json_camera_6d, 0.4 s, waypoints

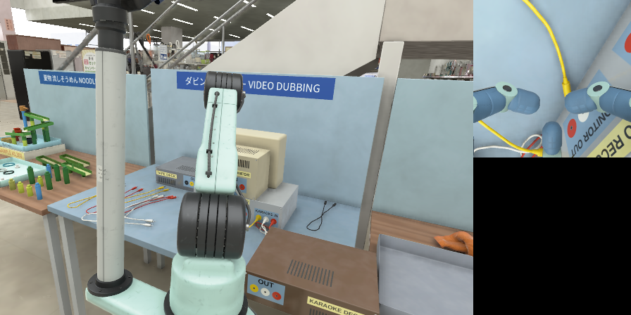R -41 214 1160, 10 92 38, 54 -37 76, 25, tips 0 -20 133, 18 10 132, -18 10 132. Base. Camera 622, 4 -96 -29
{"arm": {"position": [-0.041, 0.214, 1.160], "rotation": [-0.836, -0.131, 0.533, 0.540, -0.372, 0.755], "gripper": 0.025, "thumb": [0.000, -0.020, 0.133], "index": [0.018, 0.010, 0.132], "middle": [-0.018, 0.010, 0.132]}, "base": [0.000, 0.000, 0.000]}

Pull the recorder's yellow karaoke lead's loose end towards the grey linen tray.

{"arm": {"position": [-0.080, 0.250, 1.183], "rotation": [-0.780, -0.207, 0.591, 0.625, -0.207, 0.752], "gripper": 0.024, "thumb": [0.000, -0.020, 0.132], "index": [0.018, 0.010, 0.132], "middle": [-0.018, 0.009, 0.132]}, "base": [0.000, 0.000, 0.000]}
